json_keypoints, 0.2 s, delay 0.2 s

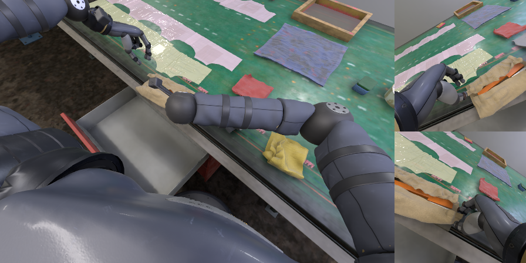R 411 160 869, 6 20 -98, 96 -28 1, 10, tips 15 34 125, 23 60 126, 6 58 126, -10 40 66, -21 39 60. L 509 402 952, -8 -23 -97, -94 35 0, 22, tips 15 -28 125, 24 -65 126, 6 -65 125, -10 -40 66, -21 -39 59. Base. Head 22 62. Camera 110 25 1346, 43 18 -88, 38 -93 0
{"right": {"points": [403.1, 136.1, 986.6, 396.3, 164.2, 869.2, 425.2, 155.7, 869.4], "thumb": [15.3, 34.0, 124.6], "index": [23.3, 59.8, 125.6], "middle": [6.3, 58.4, 125.7], "ring": [-9.6, 40.3, 66.2], "little": [-21.5, 39.0, 59.7]}, "left": {"points": [518.5, 429.1, 1068.7, 489.0, 409.2, 952.2, 528.2, 394.6, 952.3], "thumb": [15.2, -28.3, 124.7], "index": [24.0, -65.1, 125.8], "middle": [6.2, -65.3, 125.2], "ring": [-9.8, -40.0, 65.6], "little": [-21.4, -38.9, 59.2]}, "base": [0.0, 0.0, 0.000], "head": [0.386, 1.083]}

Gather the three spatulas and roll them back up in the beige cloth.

{"right": {"points": [402.9, 136.9, 986.6, 401.1, 162.9, 869.1, 420.3, 157.3, 869.2], "thumb": [15.4, 42.0, 124.7], "index": [23.4, 50.6, 125.7], "middle": [6.3, 48.6, 125.8], "ring": [-9.6, 40.3, 66.4], "little": [-21.3, 39.0, 59.7]}, "left": {"points": [518.6, 429.0, 1068.7, 489.0, 409.1, 952.2, 528.2, 394.6, 952.3], "thumb": [15.2, -28.1, 124.8], "index": [23.9, -65.2, 125.7], "middle": [6.2, -64.9, 125.2], "ring": [-9.8, -39.9, 65.1], "little": [-21.2, -38.9, 59.2]}}
